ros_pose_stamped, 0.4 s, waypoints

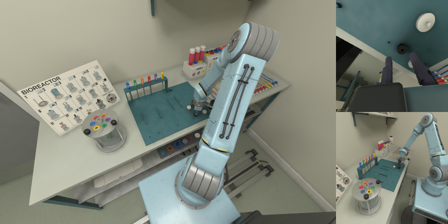R 392 -239 64, 0 0 -100, 79 -61 0, 36. Base. Camera 8 150 710, 56 -28 -78, -45 -90 0
pose: {position: {x: 0.3918, y: -0.2393, z: 0.0638}, orientation: {x: 0.896, y: 0.443, z: 0.000, w: 0.002}}
gripper: {position: 0.0362}
base: {forward: 0.0000, left: 0.0000, turn_left: 0.000}

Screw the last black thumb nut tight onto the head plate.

pose: {position: {x: 0.3891, y: -0.2579, z: 0.0568}, orientation: {x: 0.866, y: 0.501, z: 0.003, w: 0.004}}
base: {forward: 0.0000, left: 0.0001, turn_left: 0.000}
